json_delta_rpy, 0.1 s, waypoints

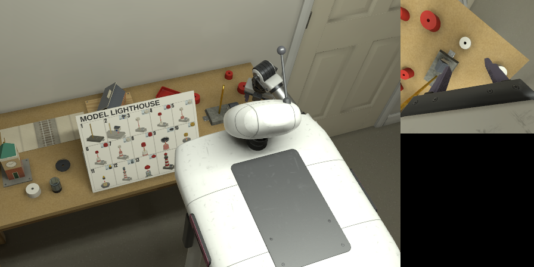R 627 -285 116, 17 -15 -97, -66 -75 0, 78. Base. Camera -449 451 1548, 55 -26 -79, -33 -94 7

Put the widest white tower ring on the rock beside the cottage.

{"arm": {"position": {"x": -39.2, "y": -4.6, "z": -2.7}, "rotation": {"roll": -5.2, "pitch": -6.1, "yaw": 16.3}}, "base": {"forward": 0.5, "left": 0.1, "turn_left": 0.0}}
